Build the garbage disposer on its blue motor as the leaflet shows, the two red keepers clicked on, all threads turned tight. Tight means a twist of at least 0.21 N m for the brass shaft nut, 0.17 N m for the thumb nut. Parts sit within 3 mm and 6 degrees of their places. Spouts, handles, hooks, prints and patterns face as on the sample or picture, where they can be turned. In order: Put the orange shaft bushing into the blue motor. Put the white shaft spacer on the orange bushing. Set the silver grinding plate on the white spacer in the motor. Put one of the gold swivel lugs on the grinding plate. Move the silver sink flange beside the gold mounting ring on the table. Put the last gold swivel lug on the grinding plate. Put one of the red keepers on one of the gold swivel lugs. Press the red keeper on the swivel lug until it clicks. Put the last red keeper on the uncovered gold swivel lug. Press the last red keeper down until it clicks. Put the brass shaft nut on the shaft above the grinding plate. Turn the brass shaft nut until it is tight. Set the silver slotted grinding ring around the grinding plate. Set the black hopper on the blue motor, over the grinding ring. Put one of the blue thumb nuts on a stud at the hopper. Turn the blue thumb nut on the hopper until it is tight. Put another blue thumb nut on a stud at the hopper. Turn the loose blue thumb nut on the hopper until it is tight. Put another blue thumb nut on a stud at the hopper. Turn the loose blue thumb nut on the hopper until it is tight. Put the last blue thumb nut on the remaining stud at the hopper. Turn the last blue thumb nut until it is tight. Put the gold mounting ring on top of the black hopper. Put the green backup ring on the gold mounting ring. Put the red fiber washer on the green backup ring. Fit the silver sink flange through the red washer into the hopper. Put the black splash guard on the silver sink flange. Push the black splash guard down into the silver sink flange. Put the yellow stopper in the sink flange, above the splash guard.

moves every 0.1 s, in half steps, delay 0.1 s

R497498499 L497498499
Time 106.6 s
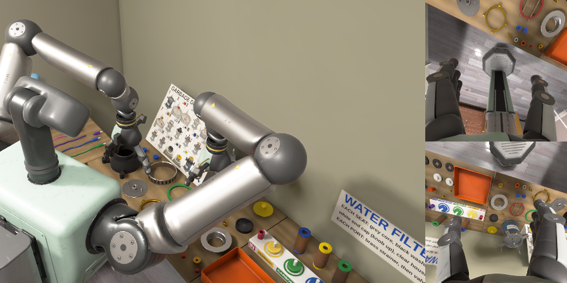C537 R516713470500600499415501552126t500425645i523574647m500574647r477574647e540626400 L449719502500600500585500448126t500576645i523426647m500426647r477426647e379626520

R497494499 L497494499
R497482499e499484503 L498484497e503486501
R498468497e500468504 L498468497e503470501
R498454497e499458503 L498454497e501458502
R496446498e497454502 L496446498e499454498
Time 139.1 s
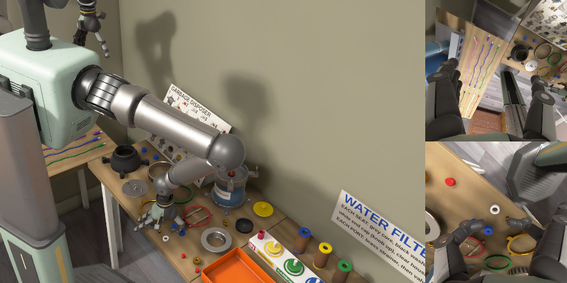C537 R478794495500600500401500512036t500472629i523603629m500526631r477602629e520668456 L393689639500600500586500448126t500576645i523426647m500426647r477426647e322601619

R500536500
R500532500
R497530499
R497526499
R497514499
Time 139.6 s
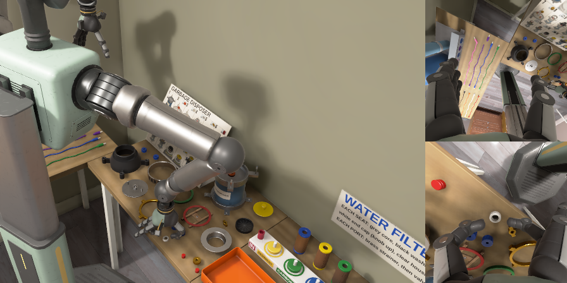C537 R478803495500600499401500513036t500472629i523603629m500526631r477602629e521674461 L393689639500600500586500448126t500576645i523426647m500426647r477426647e322601620

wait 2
R499498498
Rt500502500m500498500
Rt500505500m500494500
hold
Rt500504500m500494500
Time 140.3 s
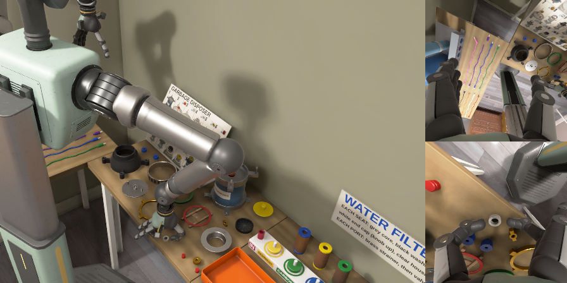C537 R478805495500600500401500513032t500474629i523603629m500524631r477602629e521676461 L393689639500600500586500448126t500576645i523426647m500426647r477426647e322601619

Rt500503500m500494500
Rm500494500
Rt500503499m500494499
Rt500504499m500494499
Rt500504500m500495500
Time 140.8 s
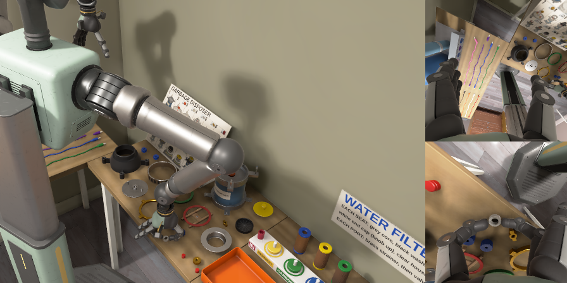C537 R478805495500600499401500513018t500479629i523603629m500514631r477602629e521676461 L393689639500600500586500448126t500576645i523426647m500426647r477426647e322601619

Rt500499500m500499500
Rt500502498i500499501m500495497r500499501
Ri500497502r500498502
Rt500504498i500496503m500494497r500497503
Rt500505498i500497503r500496503
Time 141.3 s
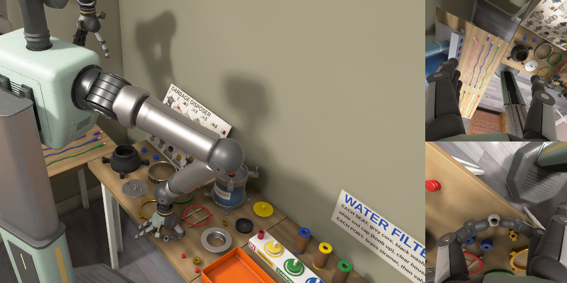C537 R478805495500600500401500513015t500479629i523600631m500512630r477601631e521675461 L393689639500600500586500448126t500576645i523426647m500426647r477426647e322601619

Ri500494505m500493497r500496503
Rt500506498i500494505m500492497r500496503
Rm500491496r500494504
R499498498t500507497i500497502m500490495r500493505
R499484498
R500464500501498502500t500509496i500497502m500488494r500493504
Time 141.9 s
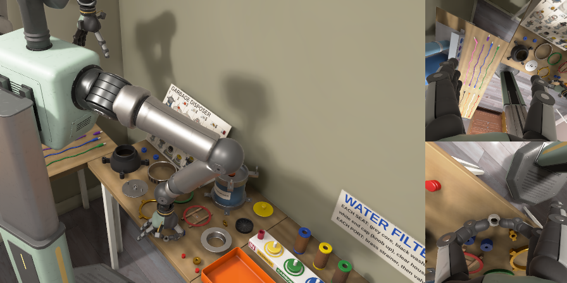C537 R478805495500600499401500513015t500480629i523593637m500512631r477593637e521675461 L393689639500600500586500448126t500576645i523426647m500426647r477426647e322601619

R507438507500492500500i500496503m500487493
R517420515500486500500t500510495i500495503m500486492r500495503
R534416530500478500500m500485491r500496503
R546422542500474500500r500495503
R555430552500474500500t500511494i500496502m500484490
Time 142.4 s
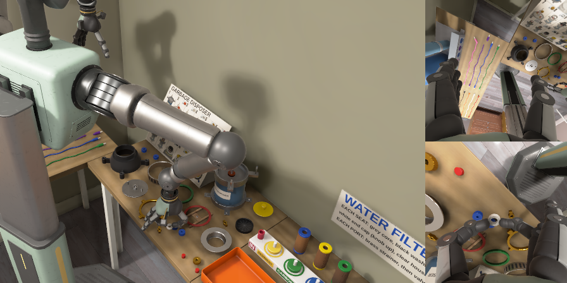C537 R483788499499600500400499503015t500480629i523588640m500513631r477585641e520664454 L393689639500600500586500448126t500576645i523426647m500426647r477426647e322601619

R561436558499474498500i500495503m500483490
R565440560499472498500i500494503r500497501
R565444563500472500500
R566448565500474500500i500496502r500497501
R567454566499474498500
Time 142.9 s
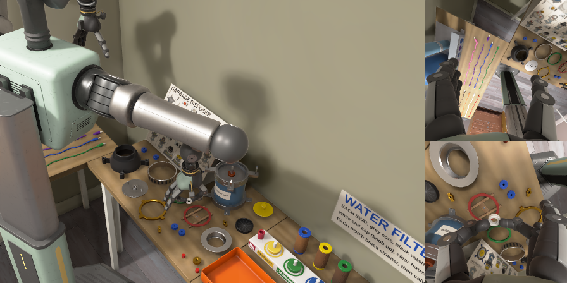C537 R500771515499600500403499477015t500480630i523581644m500512631r477580644e521660455 L393689639500600500586500448126t500576645i523426647m500426647r477426647e322601620

R569460570499472498500i500497501
R571466569500474500500
R573470569500474500500
R574472571502472499500
R573476569502472499500e516502566
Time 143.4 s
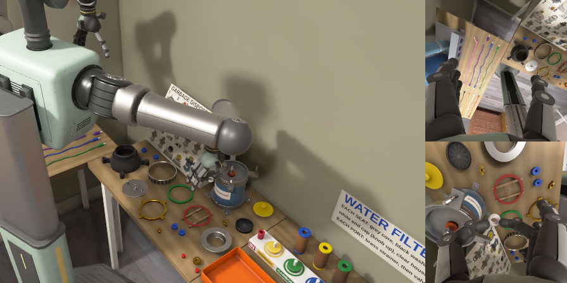C537 R519761533499600500411499454015t500480630i523578645m500512631r477578645e525662466 L393689639500600500586500448126t500576645i523426647m500426647r477426647e322601619

R571478566501476497500e513504565
R565482560501480497500e511506565
R549492547500486500500
R530502528
R513510513
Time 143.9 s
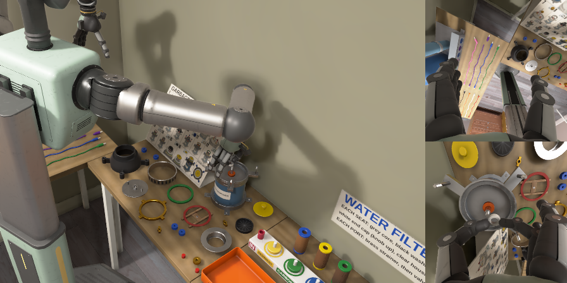C537 R538757550499600500423499437015t500480630i523578645m500512631r477578645e528663482 L393689639500600500586500448126t500576645i523426647m500426647r477426647e322601619

R501510502
hold
hold
hold
R496506500502500499500
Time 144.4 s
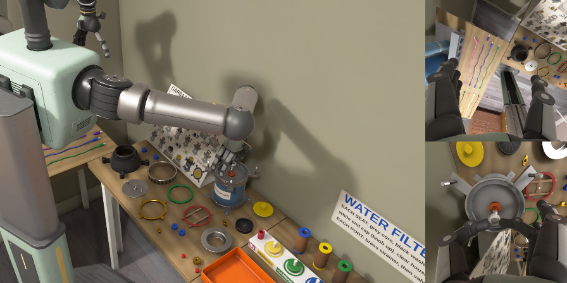C537 R539759552499600500423499436015t500480630i523578645m500512631r477578645e528664484 L393689639500600500586500448126t500576645i523426647m500426647r477426647e322601619

R494514499
R496518498502500499500
R497520499
R497518499
R497514499
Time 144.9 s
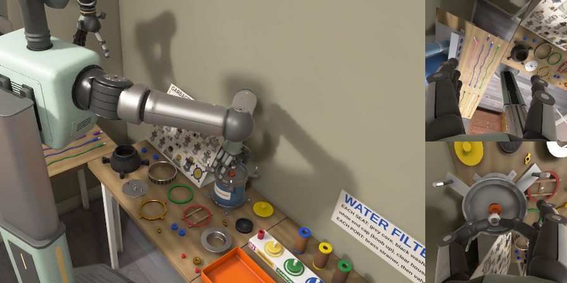C537 R539764552500600501423500436015t500480630i523578645m500512631r477578645e528666484 L393689639500600500586500448126t500576645i523426647m500426647r477426647e322601619

R497510499
R496510498
R496512498
R499518498
R500518500
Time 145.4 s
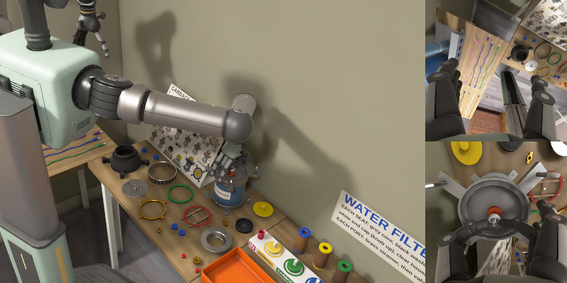C537 R539767552500600501423500436015t500480630i523578645m500512631r477578645e528667485 L393689639500600500586500448126t500576645i523426647m500426647r477426647e322601619

R499516498
R499510498
hold
hold
hold
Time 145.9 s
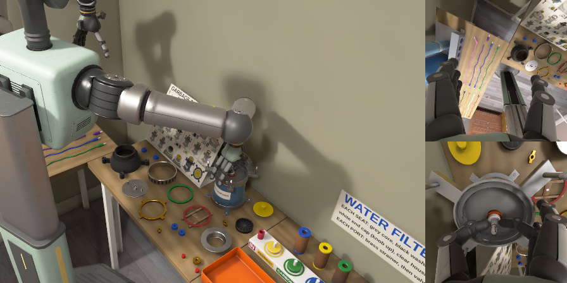C537 R539770552500600501423500436015t500480630i523578645m500512631r477578645e528668486 L393689639500600500586500448126t500576645i523426647m500426647r477426647e322601619

Rt500508496m500487493
Rt500503499m500495498
Rt500499500m500500501
Rm500501500
Rt500498500
Rm500502500
Rt500496500m500504500
R497498499t500494500i500508496m500510500r500508496
Rt500496500i500514492r500514493
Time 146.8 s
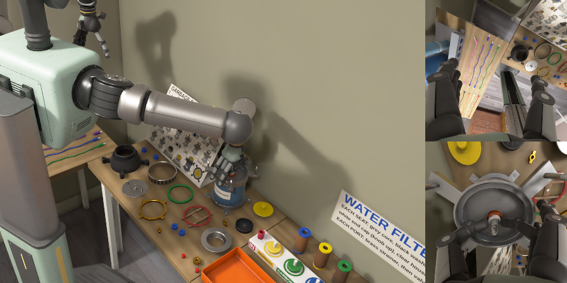C537 R539771552500600501423500436020t500477629i523578645m500515631r477578645e528668486 L393689639500600500586500448126t500576645i523426647m500426647r477426647e322601619

Rt500499500i500514492m500505500r500514492
Rt500502500i500513492r500513491
Ri500510493r500512491
Ri500508494
Ri500507495r500506495
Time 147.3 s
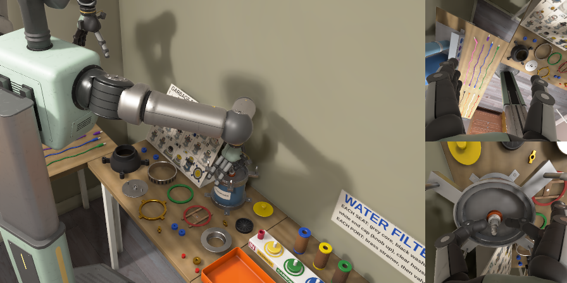C537 R539771552500600501423500436028t500476629i523596634m500522631r477599632e528668486 L393689639500600500586500448126t500576645i523426647m500426647r477426647e322601619

Ri500505496
hold
hold
R497482499t500496500m500503500
R497464499t500495500m500504500
R497448499
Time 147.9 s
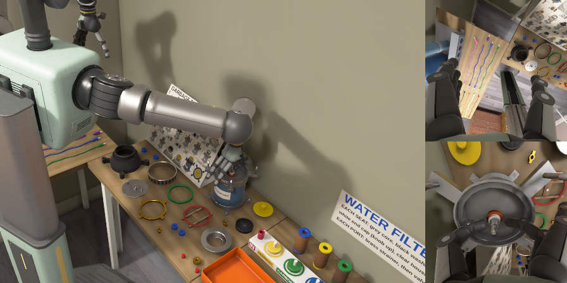C537 R539769552500600501423500436028t500476629i523602629m500522631r477602629e528668485 L393689639500600500586500448126t500576645i523426647m500426647r477426647e322601619

R492444498
R476454499
R456468502
R431476504500498500500
R410478504500496500500e502488511
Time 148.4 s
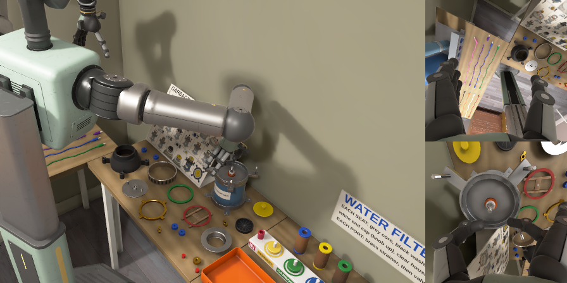C537 R534758553500600501423501436036t500472629i523602629m500526631r477602629e528664483 L393689639500600500586500448126t500576645i523426647m500426647r477426647e322601619

R395482506500492500500e504478521
R390484507498488501500e506472534
R389492505498486501500e505478544
R392500506498486501500e502484556
R396518505498486501500e500502562
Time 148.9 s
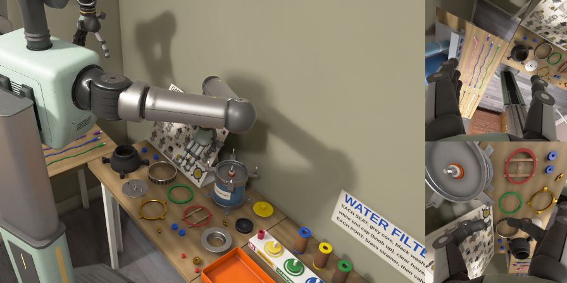C537 R508754554500600501428501430036t500472629i523602629m500526631r477602629e529659488 L393689639500600500586500448126t500576645i523426647m500426647r477426647e322601619

R403536505500486500500e496516567
R408552505500484500500e491534570
R412560507500484500500
R409560506500486500500
R407558507500486500500
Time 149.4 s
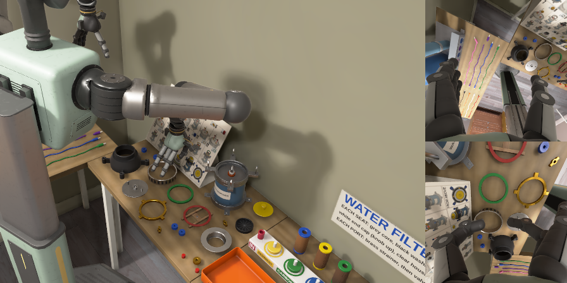C537 R482764556500600500439500421036t500472629i523602629m500526631r477602629e527664506 L393689639500600500586500448126t500576645i523426647m500426647r477426647e322601619

R404554507500488500500
R404552507500490500500
R407550507
R407550507e443552575
R416550506500500500500e444548565
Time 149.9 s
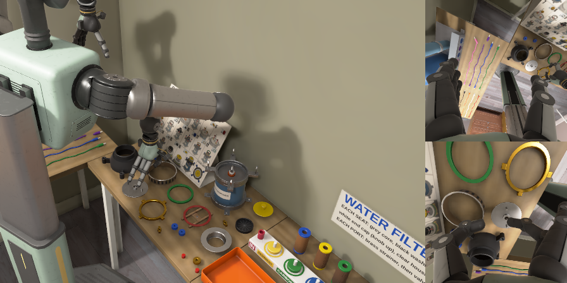C537 R455781559501600500447500415036t500472629i523602629m500526631r477602629e514682531 L393689639500600500586500448126t500576645i523426647m500426647r477426647e322601619

R428550503
R455542500
R478532500
R496518498
hold
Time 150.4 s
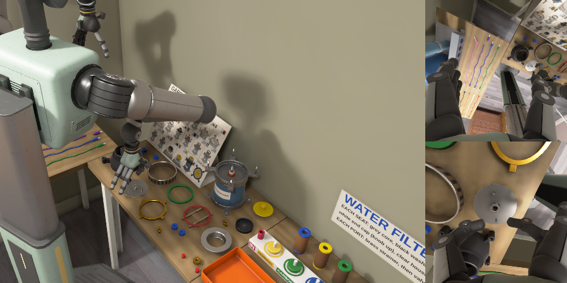C537 R442792560501600500447500415036t500472629i523602629m500526631r477602629e505690538 L392689639500600500586500448126t500576645i523426647m500426647r477426647e322601619

hold
hold
hold
hold
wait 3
R503510498
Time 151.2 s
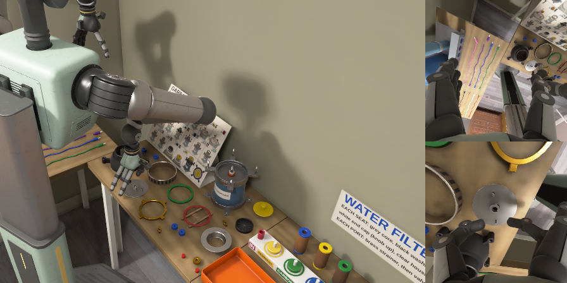C537 R442792560501600500447500415036t500472629i523602629m500526631r477602629e505691538 L392689639500600500586500448126t500576645i523426647m500426647r477426647e322601619

R503522498
R503528498501498502500
R502526499
R500524500
R499524498
